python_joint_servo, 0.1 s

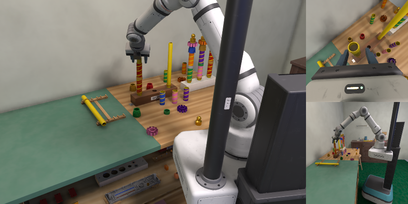R joints -34 35 95 -51 34 -93, 664 287 1028, 59 -13 -80, -23 -97 -2, 53. Torso joints 531. Base. Camera -639 410 1547, 85 -13 -50, -14 -99 1
arm.servo_j([-0.588, 0.605, 1.654, -0.891, 0.590, -1.628])
arm.gripper.move(0.053)
torso.move(0.531)
base.move(0.000, 0.000, 0.000)

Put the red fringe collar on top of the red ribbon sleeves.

arm.servo_j([-0.499, 0.650, 1.461, -0.582, 0.686, -1.945])
arm.gripper.move(0.057)
